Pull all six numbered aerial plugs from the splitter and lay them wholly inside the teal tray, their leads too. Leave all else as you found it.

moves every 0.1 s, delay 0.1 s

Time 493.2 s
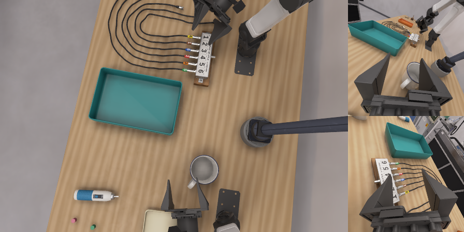C581 R521678341436545437428437529075 L504671234493516598598482510075

hold
R500500499502499500500
R499501498505497501493
R498502495512494502500
R496505493520490503486
R495508491528486504500
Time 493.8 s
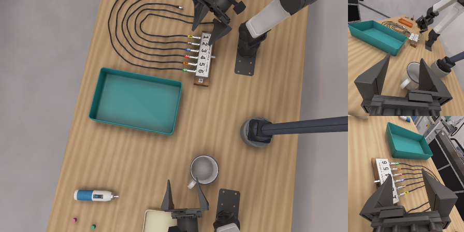C581 R521677340437546437428435525075 L504671234493516598598482510075

R493510491533484504480
R492511492537483504500
R491512494540483504493
R490512496542483505500
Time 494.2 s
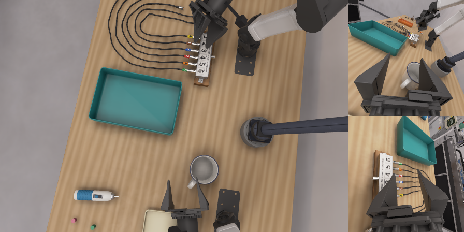C581 R521678335443556440431427497055 L504671234493516598598482510075

R489512497543484505493
R488512498543485506500
R487511499544485507494
R485510501544486508500
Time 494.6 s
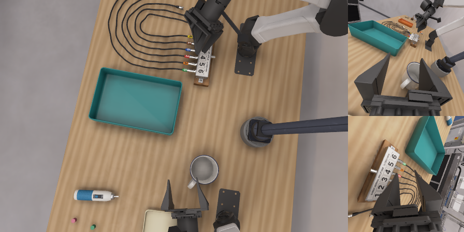C581 R519680329451574453445433450041 L504671234493516598598482510075

R484509502545487509493
R482507503545487510500
R482505504545488511496
R481504505542489511500
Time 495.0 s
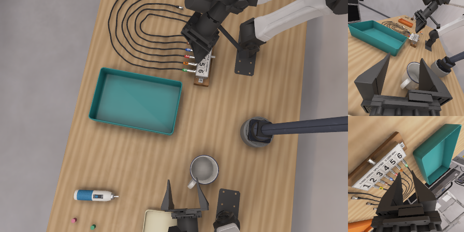C581 R518682324454584473466455418028 L504671234493516598598482510075

R482503506537491511500
R483505507531493510500
R485509507526495510500
R486513506519496508500
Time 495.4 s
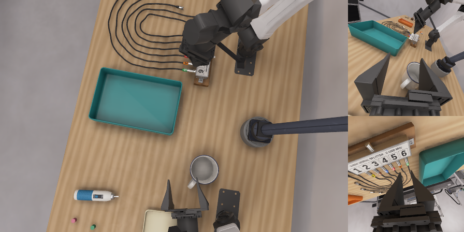C581 R515684322449586495483485403024 L504671234493516598598482510075

R488518505513498506497
R489515505507500505497
R491509502
hold
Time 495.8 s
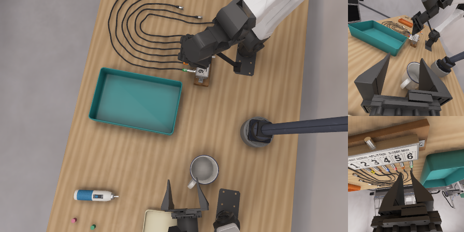C581 R513689323446584506487499401021 L504671234493516598598482510075

hold
hold
hold
R497500501
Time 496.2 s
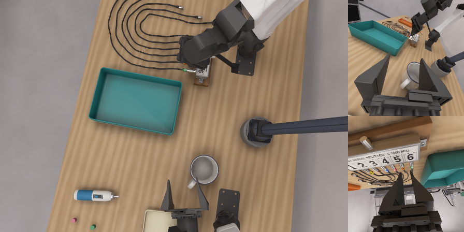C581 R512690323444583507486500401021 L504671234493516598598482510075

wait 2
R496501496500500502500
R493502492498501503500
R490506489497503504500
R488510488496504505500
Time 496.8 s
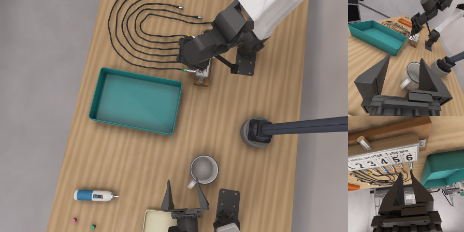C581 R512691322444582507487500401021 L504671234493516598598482510075

R488515490496504505500
R489518494
R490518496
R491515497
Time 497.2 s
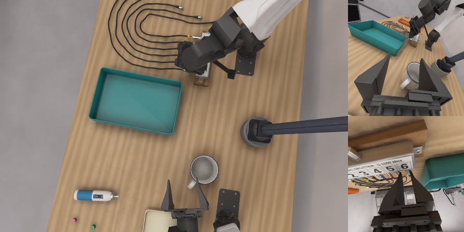C581 R510696320443582507485498401021 L504671234493516598598482510075

R492510497
R493504497498501504479
hold
hold
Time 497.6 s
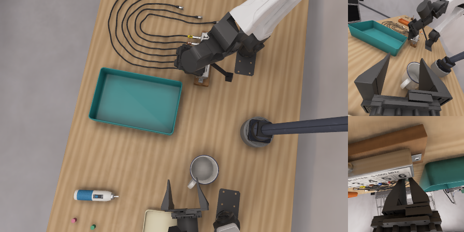C581 R509700320442581506484495401011 L504671234493516598598482510075

R496499500500501502500
R493498500500501503500
R481491500500504510500
R467483499500507517500
